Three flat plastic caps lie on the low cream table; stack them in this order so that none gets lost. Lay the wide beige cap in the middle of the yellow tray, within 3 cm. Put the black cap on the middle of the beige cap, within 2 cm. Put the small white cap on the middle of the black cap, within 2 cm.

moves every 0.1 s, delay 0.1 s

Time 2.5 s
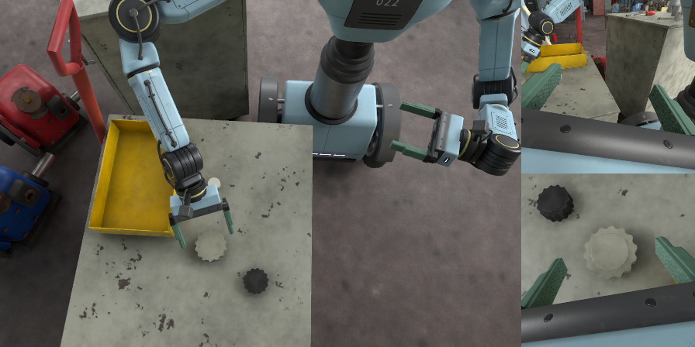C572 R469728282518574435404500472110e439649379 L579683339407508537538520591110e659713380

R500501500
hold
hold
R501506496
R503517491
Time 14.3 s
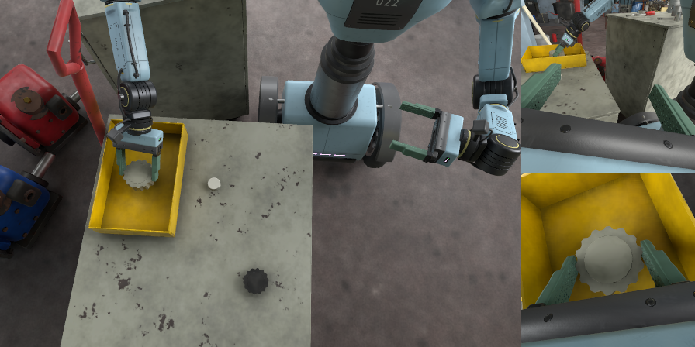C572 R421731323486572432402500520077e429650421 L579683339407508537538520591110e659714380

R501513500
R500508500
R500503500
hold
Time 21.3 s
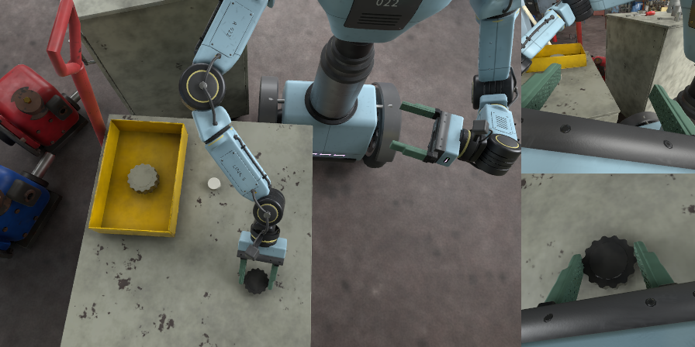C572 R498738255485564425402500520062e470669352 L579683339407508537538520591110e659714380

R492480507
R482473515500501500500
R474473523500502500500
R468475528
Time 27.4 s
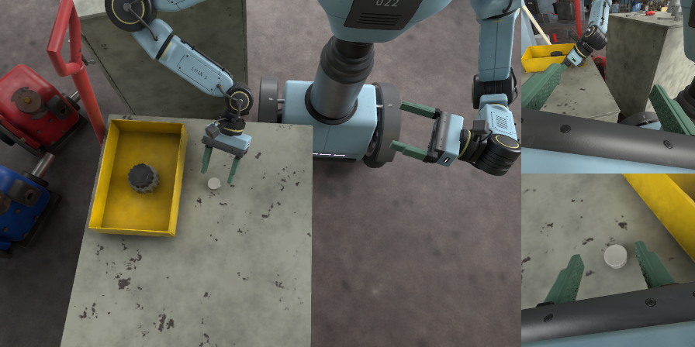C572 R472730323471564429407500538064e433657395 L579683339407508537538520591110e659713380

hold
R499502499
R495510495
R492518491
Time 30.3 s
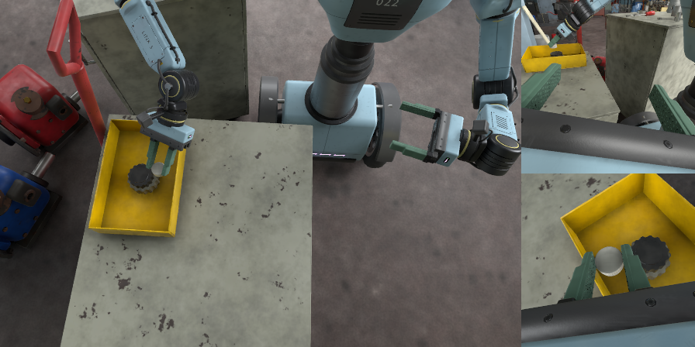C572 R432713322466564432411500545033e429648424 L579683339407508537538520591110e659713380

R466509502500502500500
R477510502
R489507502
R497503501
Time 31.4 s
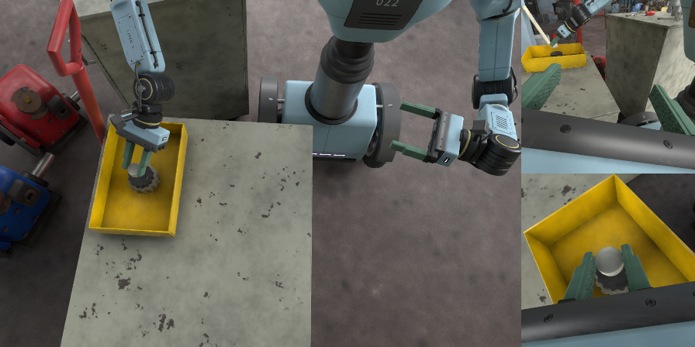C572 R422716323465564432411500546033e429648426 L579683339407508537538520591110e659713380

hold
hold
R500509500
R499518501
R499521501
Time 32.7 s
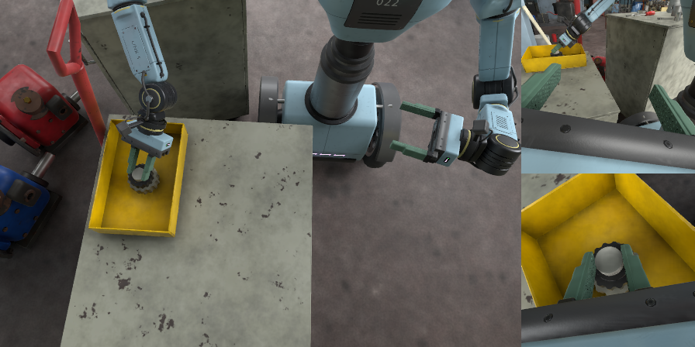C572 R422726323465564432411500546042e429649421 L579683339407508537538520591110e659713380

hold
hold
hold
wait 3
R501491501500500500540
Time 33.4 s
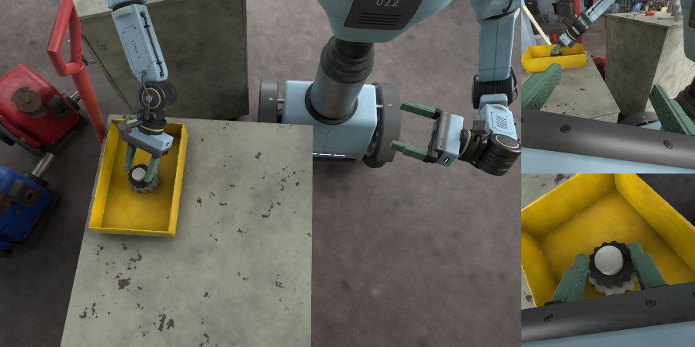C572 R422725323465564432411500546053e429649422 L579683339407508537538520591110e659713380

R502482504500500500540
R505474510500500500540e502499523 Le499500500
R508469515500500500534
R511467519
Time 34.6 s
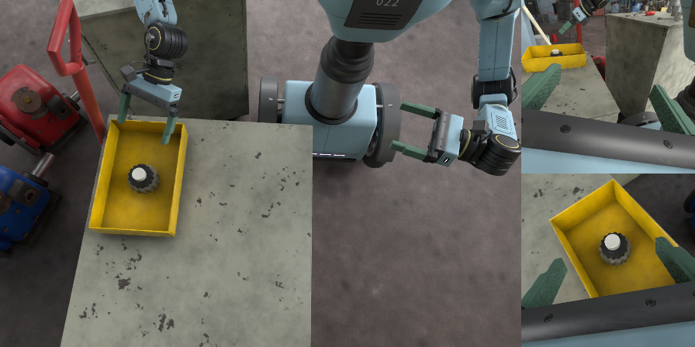C572 R431698341464564432411500546110e434646449 L579683340407508537538520590110e659714380

hold
hold
hold
hold
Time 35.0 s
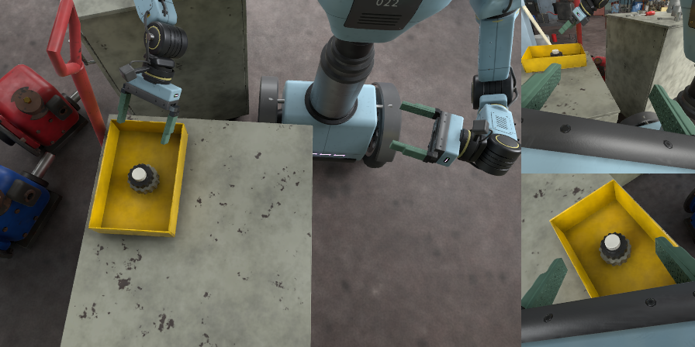C572 R431698341464564432411500546110e434646449 L579683339407508537538520591110e659714380

hold
hold
hold
hold
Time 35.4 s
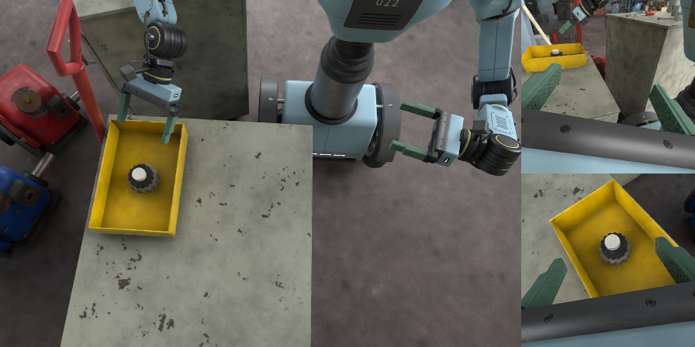C572 R431698341464564432411500546110e434646449 L579683339407508537538520591110e659714380

done
